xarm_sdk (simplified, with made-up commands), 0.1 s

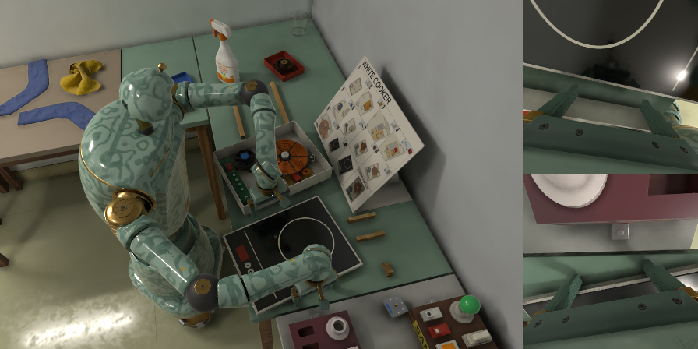R 633 -326 17, 4 -2 -100, -87 -49 -3, 110. L 475 -49 47, 1 4 -100, -86 -50 -2, 110. Base. Camera 570 -759 1159, -10 60 -79, 99 10 -5
right.set_servo_cartesian([632.6, -325.5, 16.6, -178.4, -1.9, -60.5])
right.set_gripper_position(850)
left.set_servo_cartesian([474.7, -48.7, 46.5, -178.6, 1.7, -59.8])
left.set_gripper_position(850)
base.move(0.0, 0.0, 0.0)

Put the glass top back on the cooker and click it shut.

right.set_servo_cartesian([631.9, -325.2, 16.8, -178.4, -1.9, -60.5])
left.set_servo_cartesian([474.9, -50.1, 19.9, -178.6, 1.7, -60.0])
